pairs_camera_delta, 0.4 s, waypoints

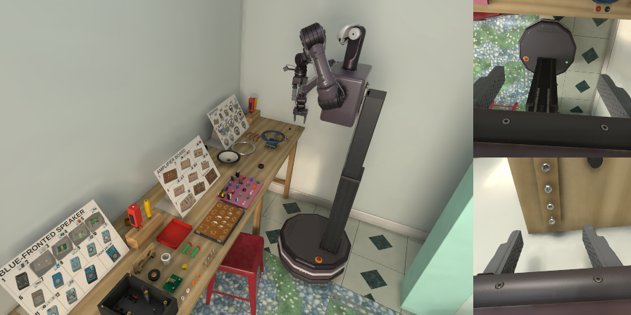R 521 -304 2401, 8 68 73, -89 -27 36, 71. L 355 -368 1709, -3 83 56, 48 -48 73, 110. Base. Camera 1964, 3 -82 -57

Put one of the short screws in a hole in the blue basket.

R: position x=+1 y=+28 z=+29 rotation rx=+0.2 ry=+0.1 rz=+0.2 grip=-50 | L: position x=+0 y=+0 z=+1 rotation rx=+0.1 ry=+0.0 rz=+0.0 | base forward=+0 left=+0 turn_left=+0.0
